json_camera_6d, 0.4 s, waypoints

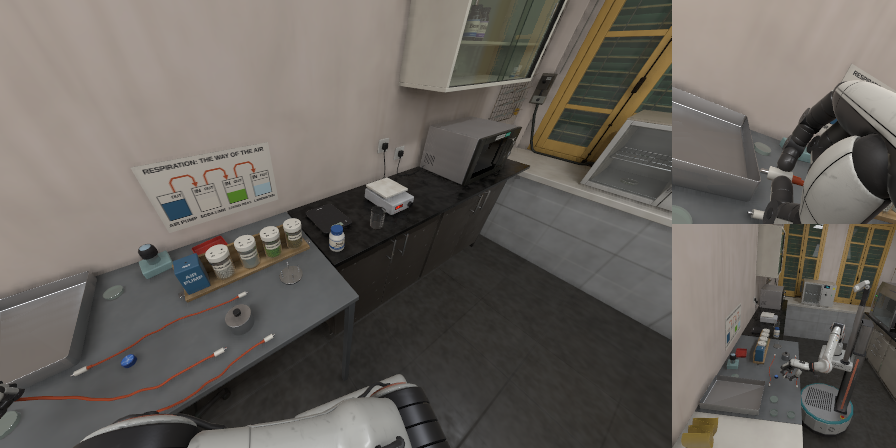R -700 370 457, -36 34 87, -22 -93 28, 0, tips 25 51 154, 28 78 156, 9 64 89, -14 61 79, -31 60 72. Base. Camera 719, 0 -79 -61
{"arm": {"position": [-0.700, 0.370, 0.457], "rotation": [-0.907, 0.096, -0.411, -0.225, -0.934, 0.277], "gripper": 0.000, "thumb": [0.025, 0.051, 0.154], "index": [0.028, 0.078, 0.156], "middle": [0.009, 0.064, 0.089], "ring": [-0.014, 0.061, 0.079], "little": [-0.031, 0.060, 0.072]}, "base": [0.000, 0.000, 0.000]}

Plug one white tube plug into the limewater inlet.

{"arm": {"position": [-0.617, 0.253, 0.491], "rotation": [-0.954, 0.232, -0.190, -0.201, -0.965, -0.170], "gripper": 0.000, "thumb": [0.028, 0.071, 0.143], "index": [0.030, 0.061, 0.146], "middle": [0.009, 0.063, 0.089], "ring": [-0.014, 0.061, 0.079], "little": [-0.031, 0.060, 0.072]}, "base": [0.000, 0.000, 0.000]}
